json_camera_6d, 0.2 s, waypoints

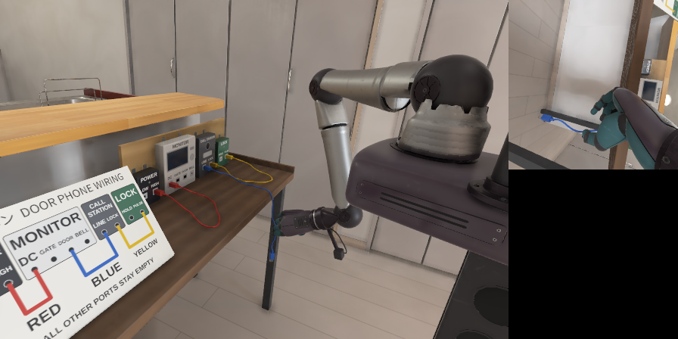R 90 200 949, -28 29 91, -95 4 -31, 19, tips 15 23 124, 15 71 125, 6 44 74, -10 40 66, -22 39 59. Camera 1127, 7 -93 -36
{"arm": {"position": [0.090, 0.200, 0.949], "rotation": [0.129, 0.955, -0.265, -0.951, 0.043, -0.307], "gripper": 0.019, "thumb": [0.015, 0.023, 0.124], "index": [0.015, 0.071, 0.125], "middle": [0.006, 0.044, 0.074], "ring": [-0.010, 0.040, 0.066], "little": [-0.022, 0.039, 0.059]}}

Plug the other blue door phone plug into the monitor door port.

{"arm": {"position": [0.088, 0.224, 0.958], "rotation": [0.139, 0.954, -0.265, -0.946, 0.049, -0.321], "gripper": 0.019, "thumb": [0.015, 0.023, 0.124], "index": [0.015, 0.071, 0.125], "middle": [0.006, 0.044, 0.075], "ring": [-0.010, 0.040, 0.066], "little": [-0.021, 0.039, 0.059]}}
